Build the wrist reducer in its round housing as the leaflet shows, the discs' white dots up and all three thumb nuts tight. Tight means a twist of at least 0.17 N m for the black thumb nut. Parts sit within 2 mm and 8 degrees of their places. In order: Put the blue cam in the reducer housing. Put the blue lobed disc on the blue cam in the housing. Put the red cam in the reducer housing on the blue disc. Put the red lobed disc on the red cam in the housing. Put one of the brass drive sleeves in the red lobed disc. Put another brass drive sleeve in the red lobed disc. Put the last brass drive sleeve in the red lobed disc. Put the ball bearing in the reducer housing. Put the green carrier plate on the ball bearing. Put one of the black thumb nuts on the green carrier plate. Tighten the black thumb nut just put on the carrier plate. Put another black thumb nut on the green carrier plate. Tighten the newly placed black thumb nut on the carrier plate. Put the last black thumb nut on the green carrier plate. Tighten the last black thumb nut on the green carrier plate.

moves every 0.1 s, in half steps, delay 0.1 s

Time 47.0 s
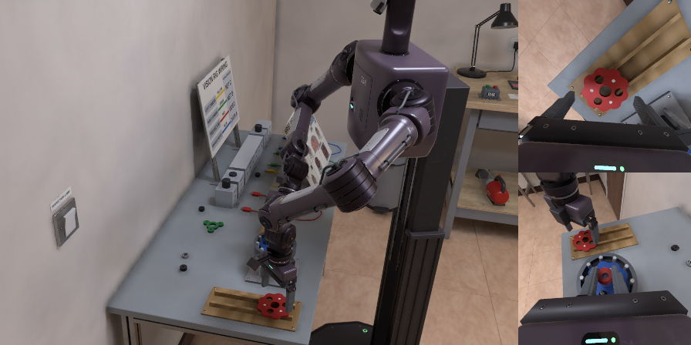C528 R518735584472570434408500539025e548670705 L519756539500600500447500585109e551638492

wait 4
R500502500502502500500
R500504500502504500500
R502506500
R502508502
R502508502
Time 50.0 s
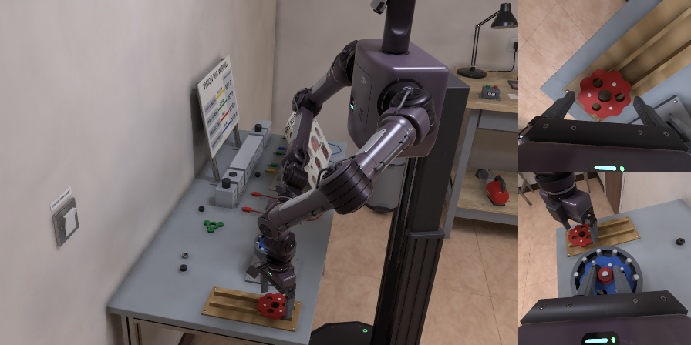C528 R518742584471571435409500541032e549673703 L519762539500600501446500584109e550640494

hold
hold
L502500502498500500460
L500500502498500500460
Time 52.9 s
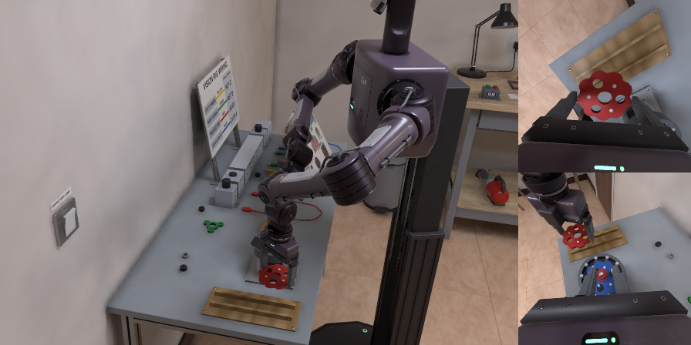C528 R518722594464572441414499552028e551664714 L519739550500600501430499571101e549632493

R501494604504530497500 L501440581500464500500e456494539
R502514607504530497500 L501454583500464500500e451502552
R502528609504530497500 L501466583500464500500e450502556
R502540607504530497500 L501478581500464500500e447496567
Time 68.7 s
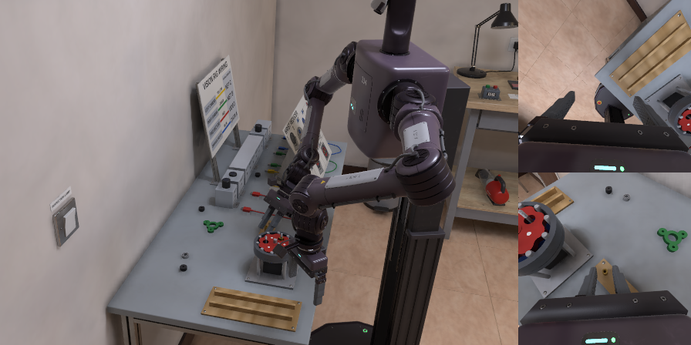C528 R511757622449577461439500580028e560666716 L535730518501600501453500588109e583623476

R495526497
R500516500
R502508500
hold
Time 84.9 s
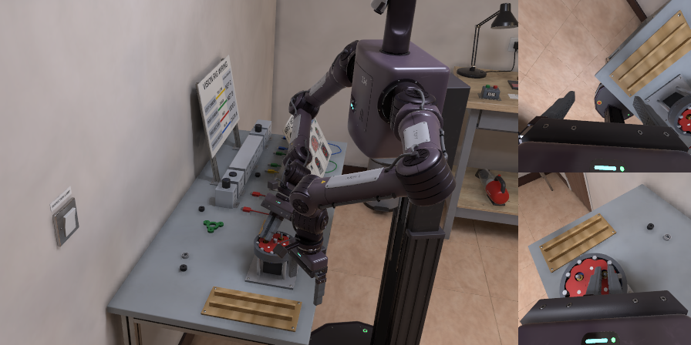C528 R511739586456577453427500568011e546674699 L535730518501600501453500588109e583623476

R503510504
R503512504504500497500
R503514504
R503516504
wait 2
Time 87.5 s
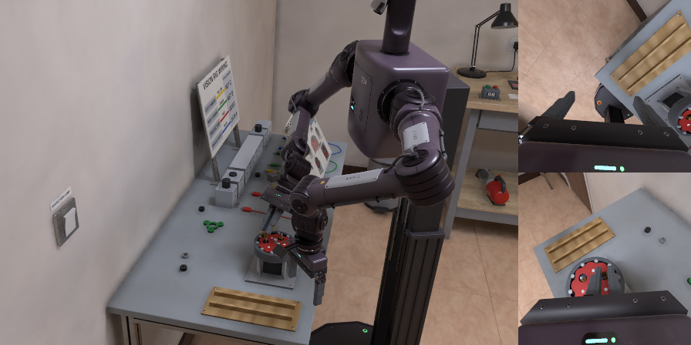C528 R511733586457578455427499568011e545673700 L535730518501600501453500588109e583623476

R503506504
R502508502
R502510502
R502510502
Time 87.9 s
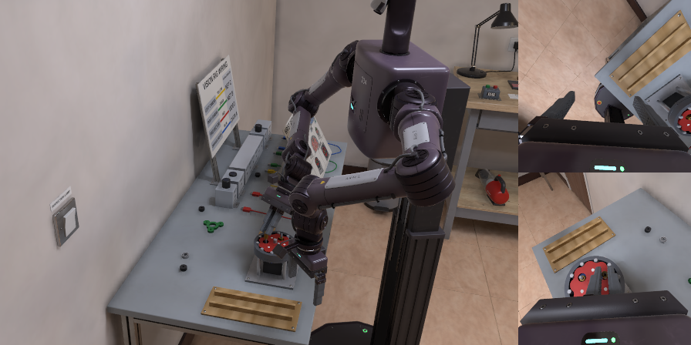C528 R511735586457578454427499568011e545673699 L535730518501600501453500588109e583623476

R502510502
R502510502
R502510502
R502510502
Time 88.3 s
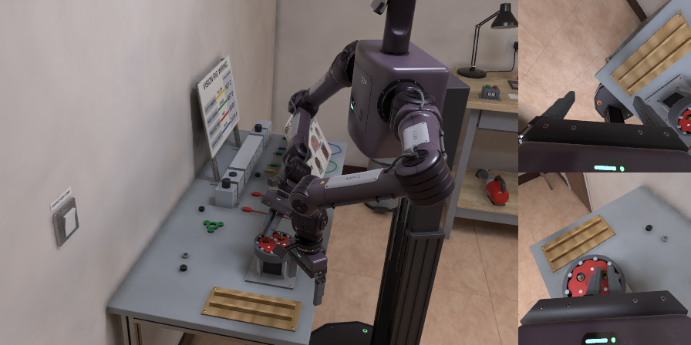C528 R511737586457578454427499568011e545673699 L535730518501600501453500588109e583623476

R502510502
R502510502
R503510504
R503508504
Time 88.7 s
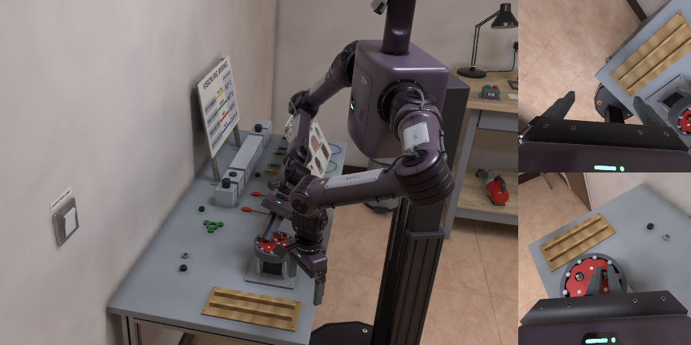C528 R511739586456577454427499568011e545674698 L535730518501600501453500588109e583623476

hold
hold
R503510504
R503510504502498498500
R503514504
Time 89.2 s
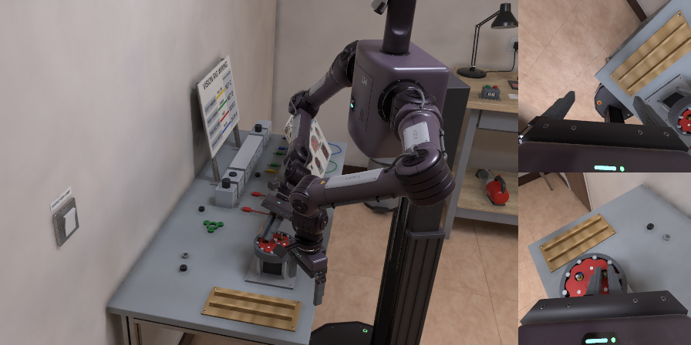C528 R511739586456577454427499568011e545674699 L535730518501600501453500588109e583623476

R503516504
R503518504
R503518504504500497500
hold
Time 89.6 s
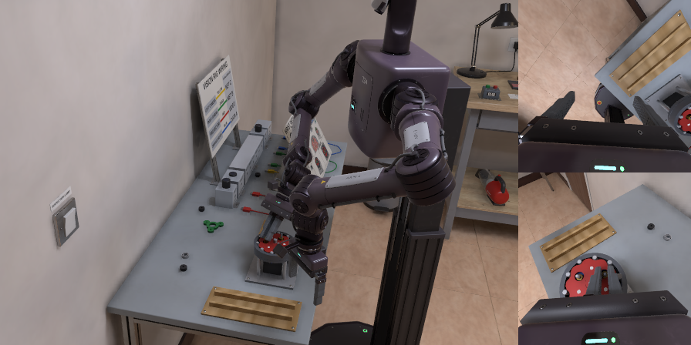C528 R511739586456577453427500568011e545674699 L535730518500600501453500588109e583623476

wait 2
R503514504
R503510504
R503508506
hold
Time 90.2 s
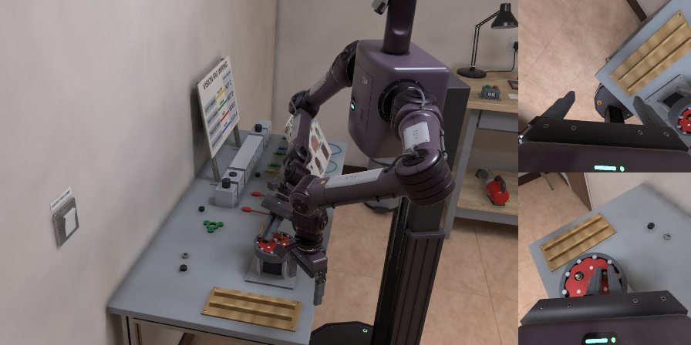C528 R511740586457577454427500568011e545674699 L535730518501600501453500588109e583623476

R503506506
hold
R503506504502498498500
R503508506
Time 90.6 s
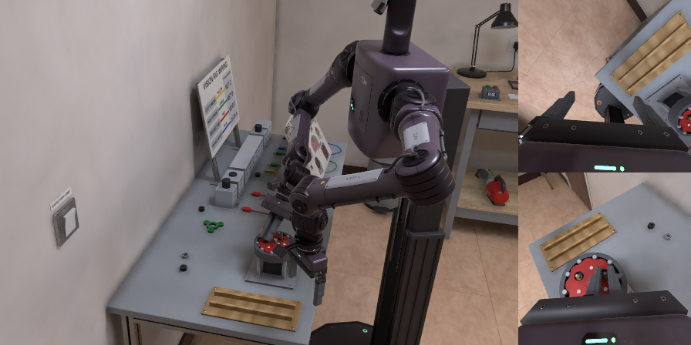C528 R511740586457577454427500568011e545674699 L535730518501600501453500588109e583623476

hold
R505506507
R507508505502500500500
R507508503
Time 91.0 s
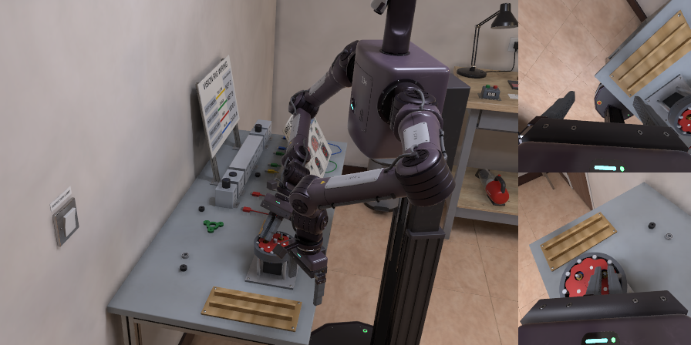C528 R511740586458578453426500567011e545673699 L535730518501600501453500588109e583623476

hold
R504506501
hold
R504508501
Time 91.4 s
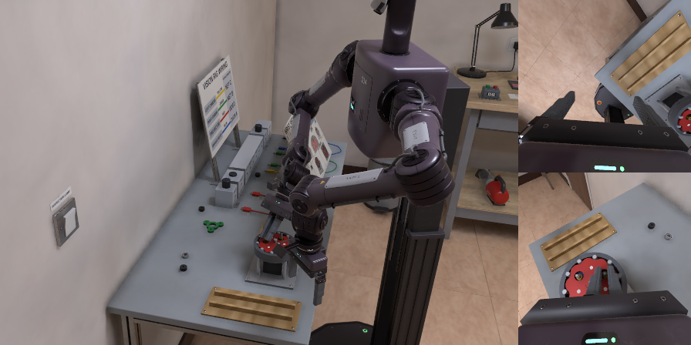C528 R511740586457578454426500568011e545674699 L535730518501600501453500588109e583623476

R502508502
R501508504
R501506504
R503506506
R501506506
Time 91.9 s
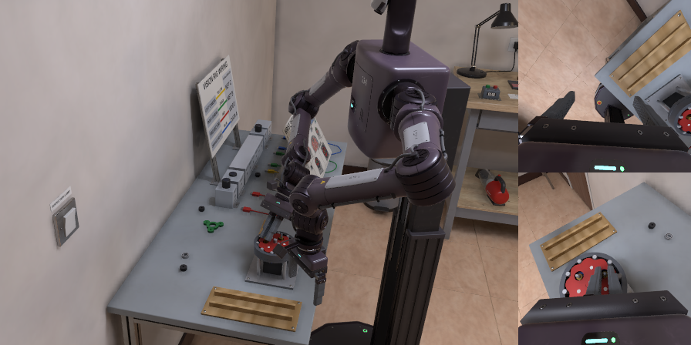C528 R511740586458578453426500567011e545674699 L535730518501600501453500588109e583623476

R501506508
R503508507
R506508509
hold
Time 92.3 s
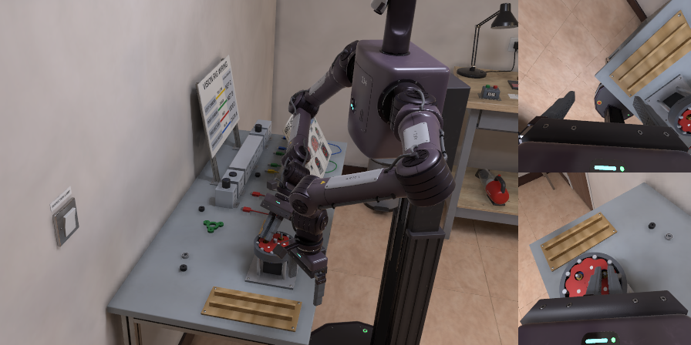C528 R511740586458577453426501567011e545673699 L535730518501600501453500588109e583623476

R507508507
R510508508
R511508506
hold
R513508504
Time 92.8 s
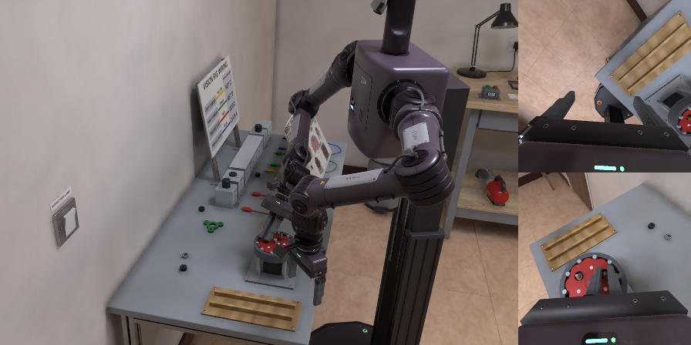C528 R511740586457577453426500568011e545673699 L535730518501600501453500588109e583623476

hold
R514508501
R512508500
R512508498
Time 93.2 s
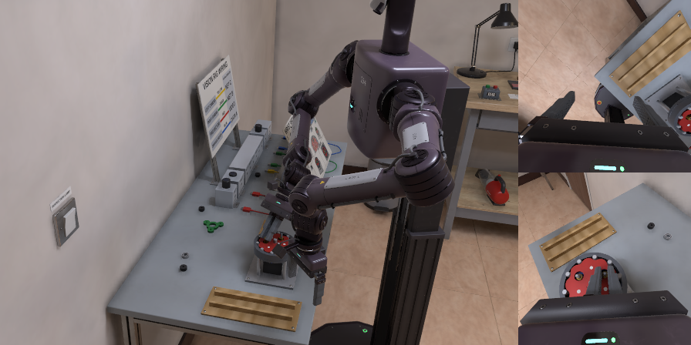C528 R511740586457577454427500568011e545674699 L535730518501600501453500588109e583623476

hold
R511508496
R509508496
R507508497
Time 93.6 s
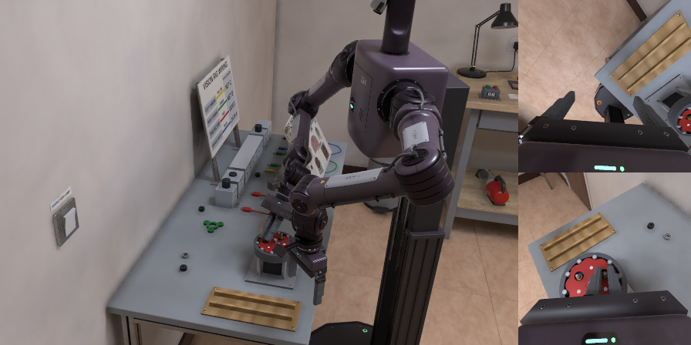C528 R511740586457578454427499568011e545674698 L535730518501600501453500588109e583623476

R505506495
hold
R502506498
hold
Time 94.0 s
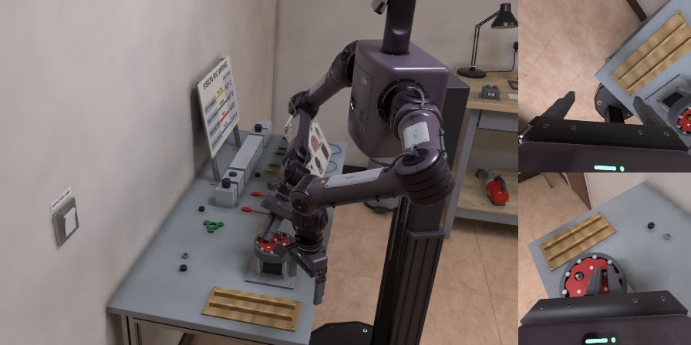C528 R511740586457578454426499568011e545674698 L535730518501600501453500588109e583623476

R500506500
R498506500
R498504502
R499506504
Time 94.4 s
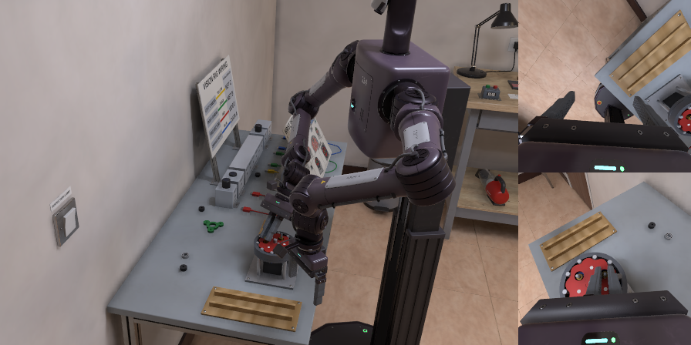C528 R511740586458578454426500567011e545674698 L535730518501600501453500588109e583623476

R497506507
R498506509
R500506508
R502506510
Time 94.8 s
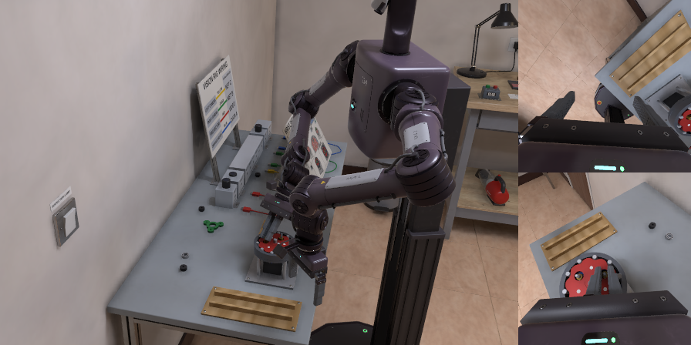C528 R511740586458578453426501567011e545673699 L535730517501600501453500588109e583623476

R502506512
R504506511
R507508513
R508508513
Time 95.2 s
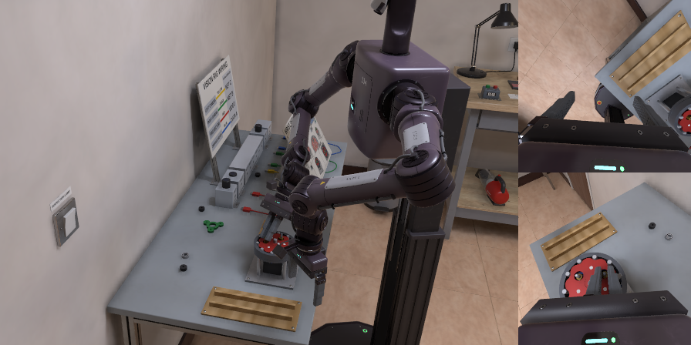C528 R511740586458577453426501567011e545673700 L535730517501600501453500588109e583623476

R511508514
R513510514
R514510512
R512510510
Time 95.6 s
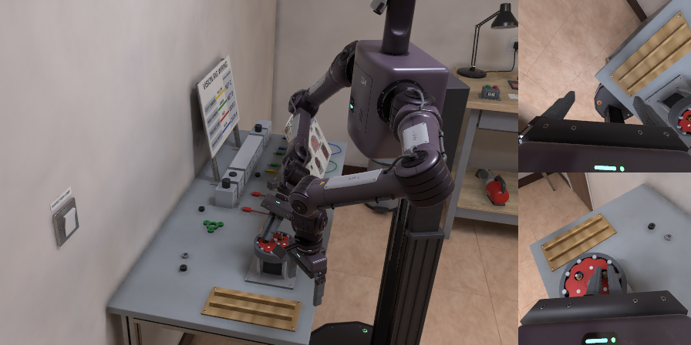C528 R511740586457577452426501567011e545673700 L535730517501600501453500588109e583623476

R511510506
R507510505504498497500
R505510503
hold
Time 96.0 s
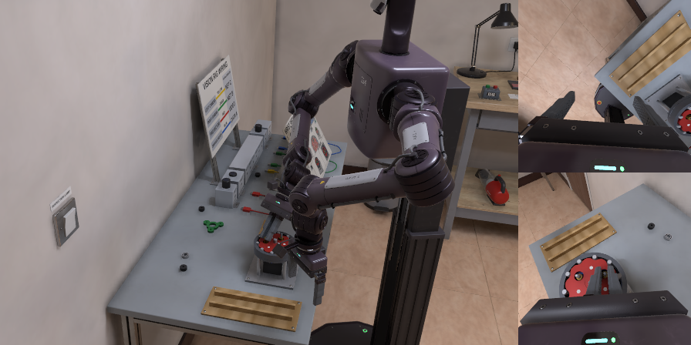C528 R511740586457577453426500567011e545673699 L535730518501600501453500588109e583623476

R502510502
hold
R500508502
R502508502502498500500
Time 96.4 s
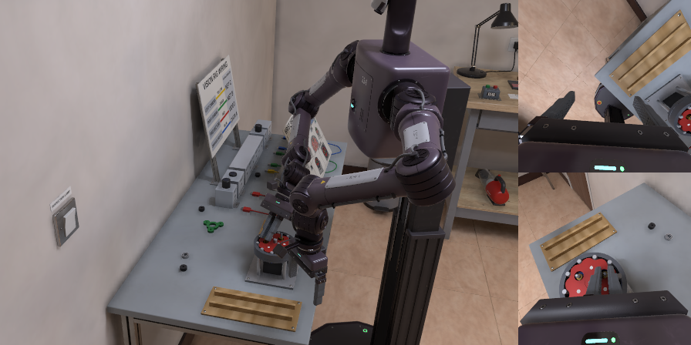C528 R511740586458577453426500567011e545673699 L535730518501600501453500588109e583623476

hold
R504506497
R502506498
R501506496
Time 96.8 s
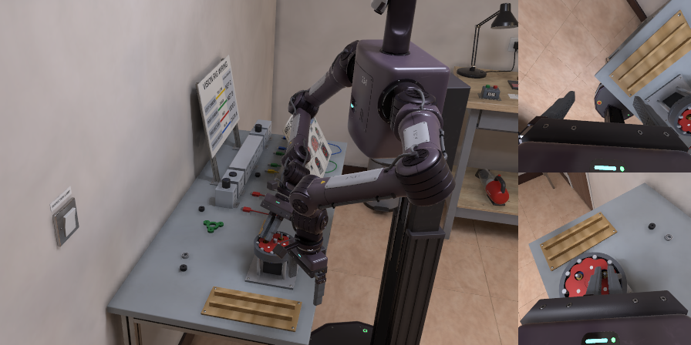C528 R511740586458578453426499567011e545673699 L535730518501600501453500588109e583623476

R501506494
R500506492
R499504492
R498504490
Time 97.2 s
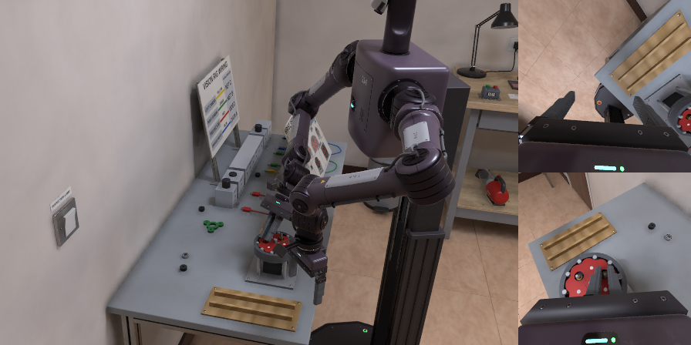C528 R511740586458578454426499567011e545674698 L535730518501600501453500588109e583623476

R499504494
R502500500500500500500
hold
hold
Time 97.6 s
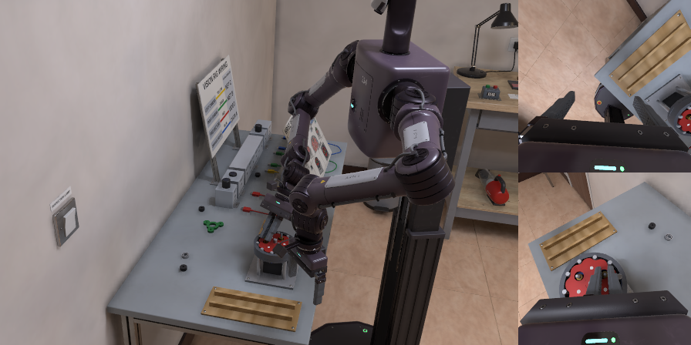C528 R511740586458578454426499567011e545674698 L535730518501600501453500588109e583623476

hold
hold
R502494498
R502488498
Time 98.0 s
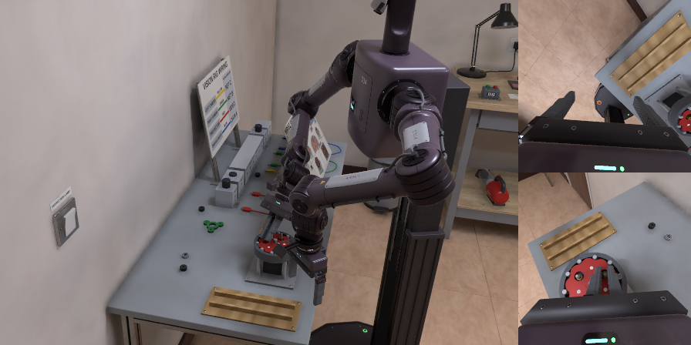C528 R511740586458578454426499567011e545674698 L535730518501600501453500588109e583623476

R500478498
R502472498
R500468500
R500470500
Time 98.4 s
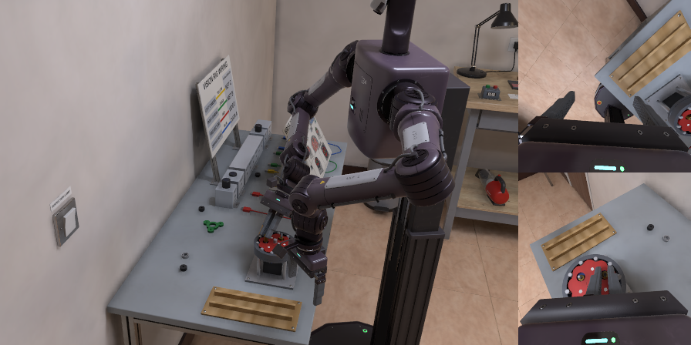C528 R511736586458579455426499567011e545673698 L535730518501600501453500588109e583623476

R502476500
R502484500
R500492502
hold
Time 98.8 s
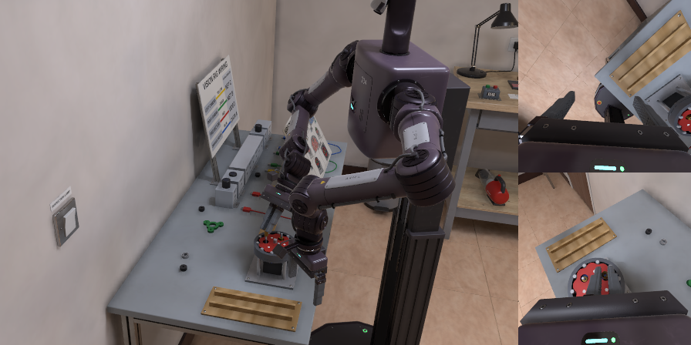C528 R511731586458578454426499567011e544673699 L535730518501600501453500588109e583623476

hold
hold
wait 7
R503498504498500502500
R503498506494500503500
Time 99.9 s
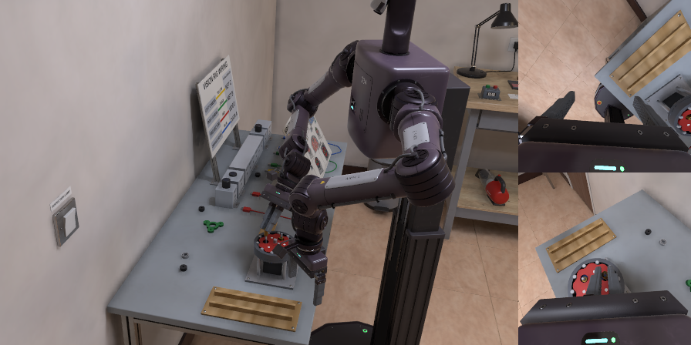C528 R511731586458578454426499567011e544673699 L535730518501600501453500588109e583623476

R503502506
R503508504
R500510502
R500510502
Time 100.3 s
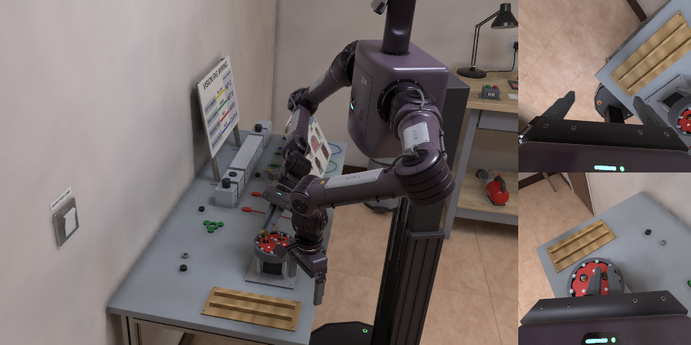C528 R511732586457577452426500567011e545672701 L535730518501600501453500588109e583623476

R502510502
R502510502
R502510502
R502510502
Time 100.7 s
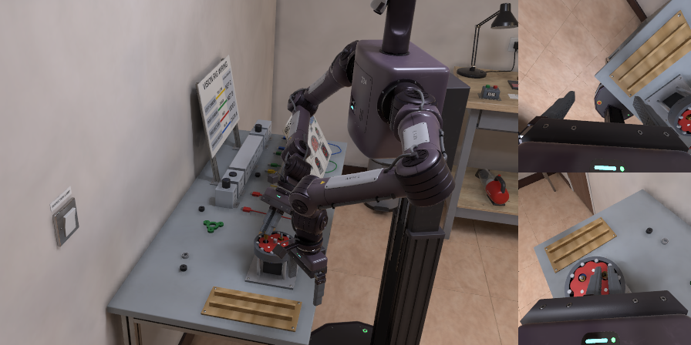C528 R511735586457577452426500567011e545672700 L535730518501600501453500588109e583623476

R502510502
R502510502
R502510502
R502510502
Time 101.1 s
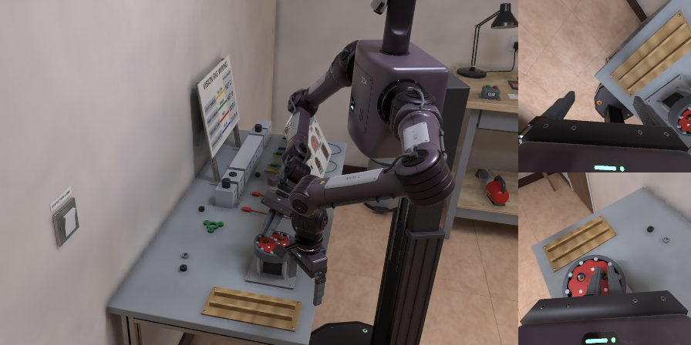C528 R511737586457577452426500567011e545673700 L535730518501600501453500588109e583623476

R502510502
R502508502
R502508502
R502510502
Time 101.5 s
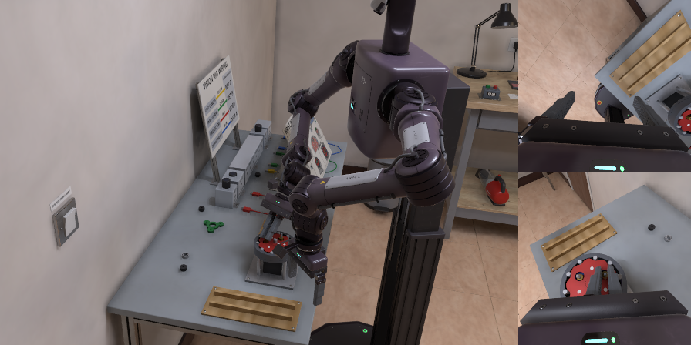C528 R511739586457577452426500567011e545673699 L535730518501600501453500588109e583623476

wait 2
R502506502
R502508502
R503510504502500498500
hold
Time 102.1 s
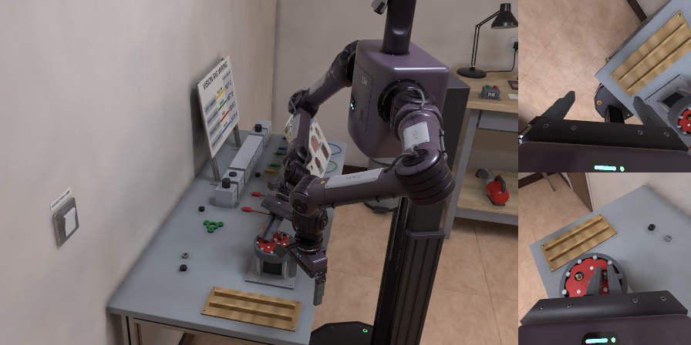C528 R511740586457576452426500567011e545673699 L535730518501600501453500588109e583623476

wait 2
R502512502
R503510504
hold
R502508502
R503506504
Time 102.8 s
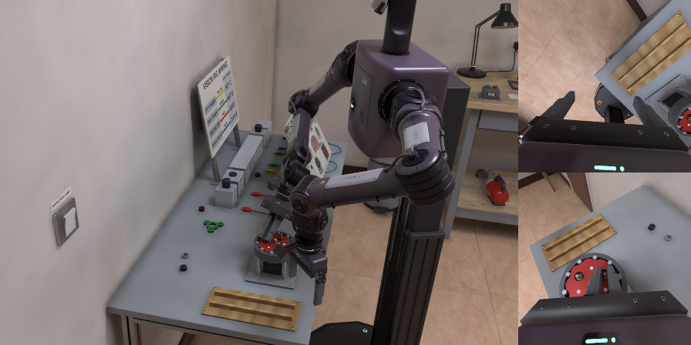C528 R511740586457576452426500567011e545673699 L535730518501600501453500588109e583623476

R503506506
R505506503
R506506501
R504506501
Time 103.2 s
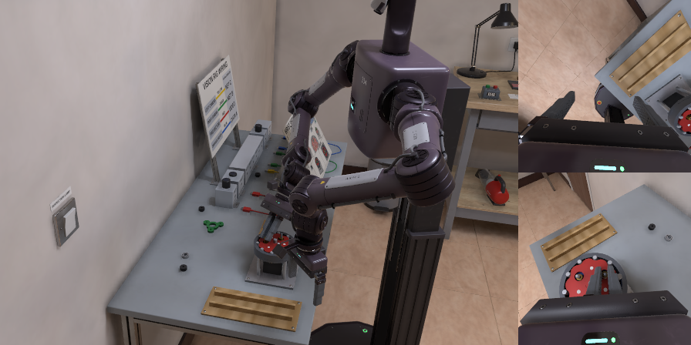C528 R511740586457577453426500567011e545673699 L535730518501600501453500588109e583623476

hold
R502508500
hold
R500506502
hold
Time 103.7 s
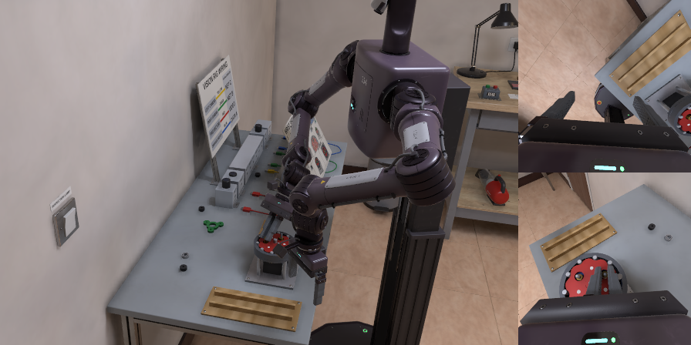C528 R511740586457577453426500567011e545673699 L535730518500600501453500588109e583623476

R498506502
R499506504
R499506506
R501506506
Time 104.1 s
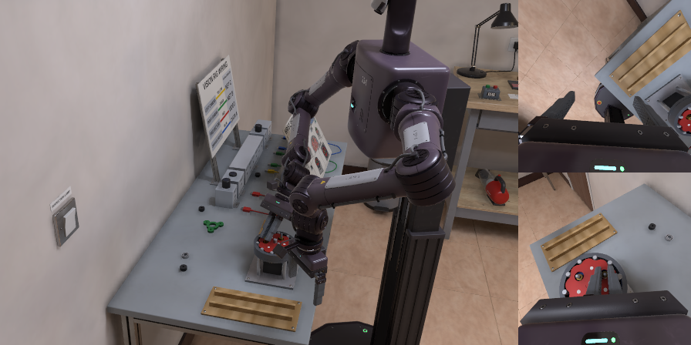C528 R511740586458577452426501567011e545673699 L535730518501600501453500588109e583623476

R501506508
hold
R503506507
R505508507
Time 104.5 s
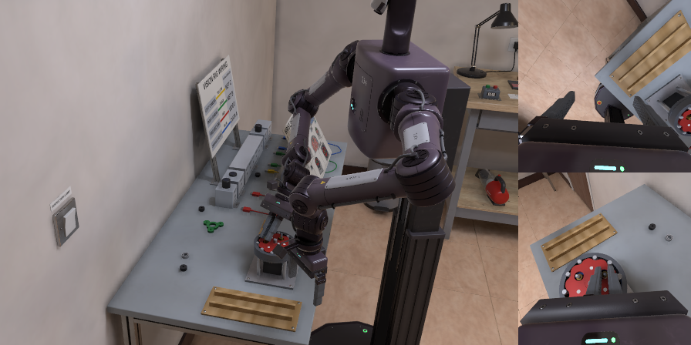C528 R511740586457577452426501567011e545673699 L535730518501600501453500588109e583623476

R507508507
R507508505
R505508503
hold
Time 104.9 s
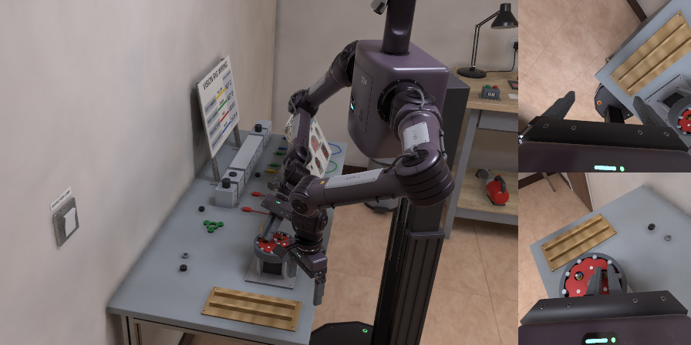C528 R511740586457576452426500567011e545673699 L535730518501600501453500588109e583623476

R503508504
hold
hold
R505506503
R506506499
